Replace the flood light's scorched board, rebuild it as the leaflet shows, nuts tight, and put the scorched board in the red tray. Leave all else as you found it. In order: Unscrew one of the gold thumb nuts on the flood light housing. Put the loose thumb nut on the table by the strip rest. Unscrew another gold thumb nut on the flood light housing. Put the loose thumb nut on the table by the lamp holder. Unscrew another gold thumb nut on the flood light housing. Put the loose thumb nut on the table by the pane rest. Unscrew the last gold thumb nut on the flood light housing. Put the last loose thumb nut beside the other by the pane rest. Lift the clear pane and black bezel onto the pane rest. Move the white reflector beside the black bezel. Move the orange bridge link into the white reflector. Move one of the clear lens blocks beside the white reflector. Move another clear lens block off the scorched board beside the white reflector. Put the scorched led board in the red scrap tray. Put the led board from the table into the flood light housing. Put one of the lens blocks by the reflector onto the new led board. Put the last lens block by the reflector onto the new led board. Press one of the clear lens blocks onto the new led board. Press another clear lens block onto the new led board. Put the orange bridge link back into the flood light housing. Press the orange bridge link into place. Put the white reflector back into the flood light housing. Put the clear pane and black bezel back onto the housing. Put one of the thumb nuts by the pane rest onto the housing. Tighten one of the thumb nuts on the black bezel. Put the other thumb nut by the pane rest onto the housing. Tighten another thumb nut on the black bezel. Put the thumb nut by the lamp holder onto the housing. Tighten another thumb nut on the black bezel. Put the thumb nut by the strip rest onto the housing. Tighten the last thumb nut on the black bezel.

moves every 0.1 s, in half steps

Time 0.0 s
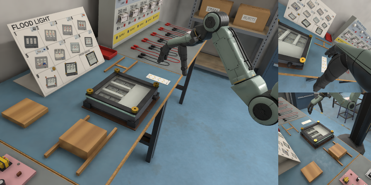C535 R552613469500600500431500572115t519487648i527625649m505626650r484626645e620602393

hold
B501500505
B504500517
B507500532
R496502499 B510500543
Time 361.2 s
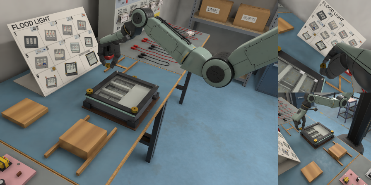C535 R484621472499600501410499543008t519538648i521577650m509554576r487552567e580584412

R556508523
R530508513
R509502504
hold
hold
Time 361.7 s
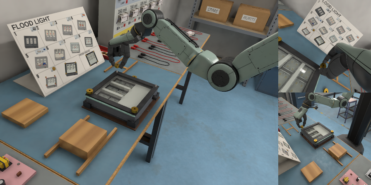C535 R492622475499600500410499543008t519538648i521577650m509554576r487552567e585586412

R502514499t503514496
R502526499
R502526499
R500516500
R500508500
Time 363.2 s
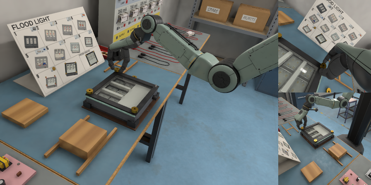C535 R492627475500600500410500543012t520536648i521580650m509554576r487552567e585587411

R492500517
R482500527
R480500509i500499500
R482500486
R473500474t500511498
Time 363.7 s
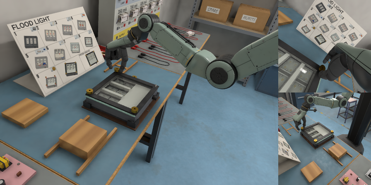C535 R489628476500600500410500543021t516526649i521579650m509554576r487552567e583585413

R468500473t503513498
R489498472t505516497
R519500476t503516497
R541502489t501504499m500500501r500499501
R547500504t499495501m500499507r500498506
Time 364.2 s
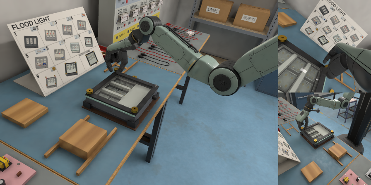C535 R492627471500600501410499543007t521541647i521579650m509554577r487551568e585588409

R534500520t499492502m500498509r500497508
R520502530t499494501m499499508r500498508
R526502535i499496499m499500505
R535502532i499492498
R513500527i500489498
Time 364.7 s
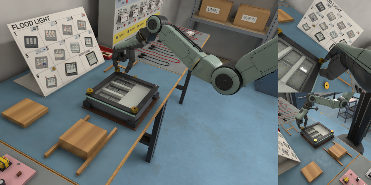C535 R499628478500600500410500543014t520533648i520582650m508552587r487549577e589589411

R479498522i501489498
R455498510i500498500r500500501
R451504494i500502501m500500502r500500502
R466502480
R480496470t502502500
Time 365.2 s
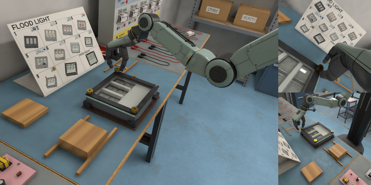C535 R490628478500600500410500543018t515528649i521579650m508552588r487549579e583584414

R477500467t505505500
R469500469t507507500
R488500470t507511499
R521500476t504511499
R543500491t500502500
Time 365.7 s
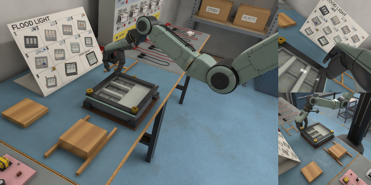C535 R488628471500600501410500543012t522535649i521579650m508552589r487549579e584587409

R547498506t498498500m500501501
R534500520r500500501
R520502530
R526504535i499496499
R533504533i499492498
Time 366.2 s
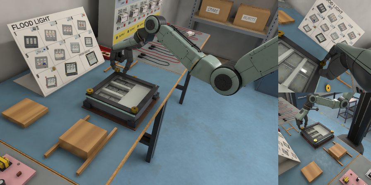C535 R496628477499600501410499543018t520533649i520588651m508553590r487549580e588589410

R513502527i500489498
R481498522i500489498
R455498510i500498500
R451502494i500502500
R468500480
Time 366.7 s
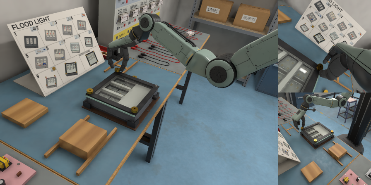C535 R491628480500600500410500543015t518531649i521578650m508553590r487549580e583584414

R480498470
R475500467t505505500
R470500471t506508499
R489500474t506511499
R521500478t503511498
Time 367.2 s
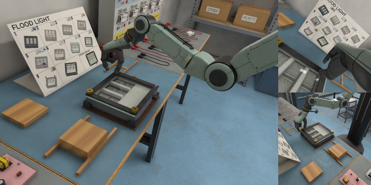C535 R487628472500600500410500543013t521534649i521579650m508553590r487549580e582585411

R544500488t500502500
R547498504t499498500
R532500520t498497501
R518502530i499499500
R528502534t499499500
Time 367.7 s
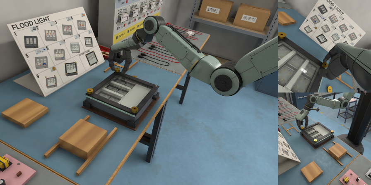C535 R494627474499600501410499543018t520533649i520587651m508553590r487549580e588589410

R535502532i499493500
R514502529i500489499
R481500524i501489499
R474498513i500498499
Ri500502500
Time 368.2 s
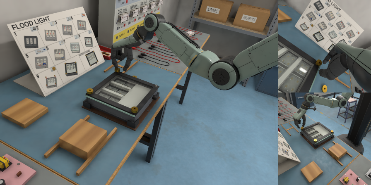C535 R495628481500600500410500543013t519533649i521577650m508553590r487549580e586586414

hold
hold
hold
hold
R498502501
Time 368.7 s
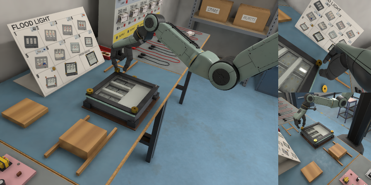C535 R495628481500600500410500543014t519533649i521579650m508553590r487549580e586586414

R498502501
hold
hold
R480500495
R462500489
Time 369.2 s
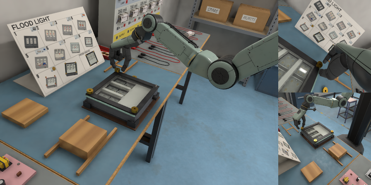C535 R492628480500600500410500543014t519533649i521579650m508553590r487549580e585586414

R466500480
R478500471
R475500467t506506500
R470500471t508509500
R489500474t507512499
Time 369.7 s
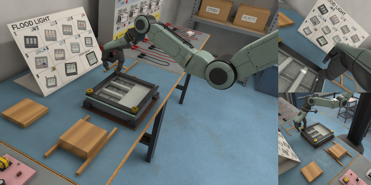C535 R486628474500600500410500543020t520527650i521579650m508553590r487549580e581585412

R521500478t503511498
R543500489t499501499
R547498504t498497500
R534500520
R518502530
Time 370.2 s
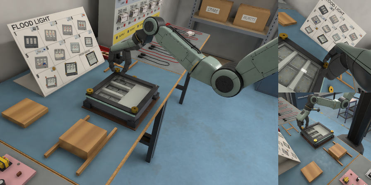C535 R494628472499600500410499543016t520533648i521584651m508553590r487549580e588589409

R526502535t499499500i499497499
R534502535i499493498
R514502529i500489498
R479500522i501490498
R454498508i500498500
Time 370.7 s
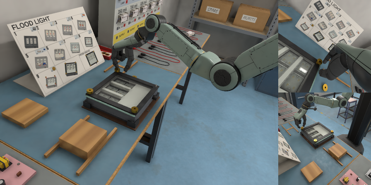C535 R495628480500600500410500543013t520532648i521577649m508553590r487549580e587587413

R451500494i500502500
R468500480i500502501
R480498470t502503500
R475500467t505506500
R470500471t507509500
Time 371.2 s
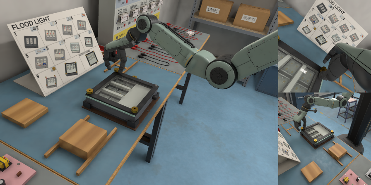C535 R487628474500600500410500543023t517524650i521580650m508553590r487549580e582585412

R489500474t507512499
R521500478t504512498
R544500488t500501499
R549498504t498497500
R532500520
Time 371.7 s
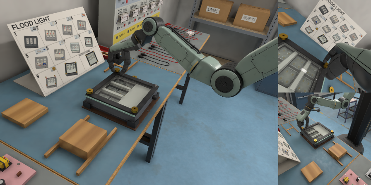C535 R494628471499600500410499543014t521534648i521582651m508553590r487549580e587589408

R518502530
R526502535t499499500i499497499
R533502533i499493498
R514502529i499489498
R481500524i500489498
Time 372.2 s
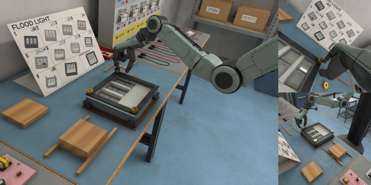C535 R497628480499600500410499543014t520533648i520579650m508553590r487549580e588588412

R455498510i500498500
R451502494i500501500
R466500480i500502500
R480498470i500502500
R476500465t505506500
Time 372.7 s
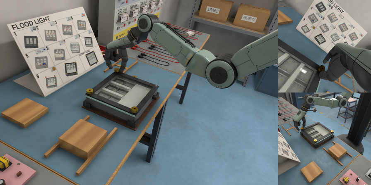C535 R489628476500600500410500543022t514525649i521579650m508553590r487549580e583585413

R469500469t507509500
R489500474t507512499
R521500478t504511498
R544500488t500501499
R547498504t498498500
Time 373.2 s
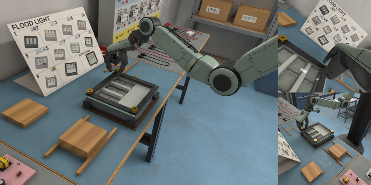C535 R490628471500600501410499543011t522536648i521579650m508553590r487549580e585588409

R532500520t498497501
R518502530
R526502535t499499500i499497500
R535502532i499493500
R513502527i500489499
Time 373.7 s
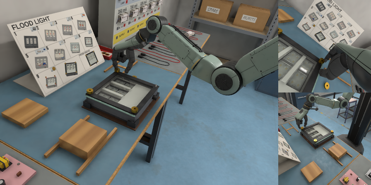C535 R498628478500600500410500543016t520533649i520583651m508553590r487549580e589589411

R481500524i501489498
R474498513i500498499
Ri500502500
R500500500
hold
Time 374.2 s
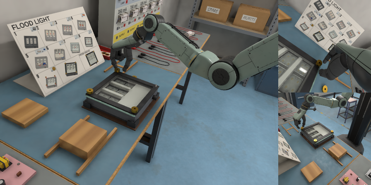C535 R495628481500600500410500543014t520533648i521579650m508553590r487549580e586586414

hold
hold
R479502497
R463500491
R468498481
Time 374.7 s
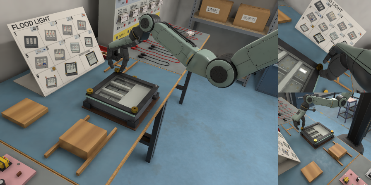C535 R490628480500600500410500543018t516529649i521579650m508553590r487549580e583584414

R480498472
R475500467t505505500
R470500471t507508499
R489500474t508512499
R521500476t504512498
